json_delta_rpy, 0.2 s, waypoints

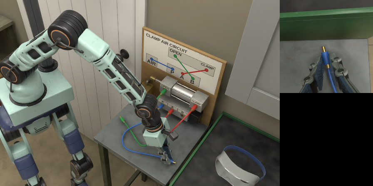R 544 331 27, 28 19 -94, 53 -85 -1, 14. Base. Camera 1011 -149 1075, -56 41 -72, 58 81 1

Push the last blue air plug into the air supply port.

{"arm": {"position": {"x": -3.5, "y": -4.2, "z": 41.3}, "rotation": {"roll": 0.0, "pitch": -0.1, "yaw": 5.5}, "grip": 0.00}, "base": {"forward": 0.0, "left": 0.2, "turn_left": 0.0}}
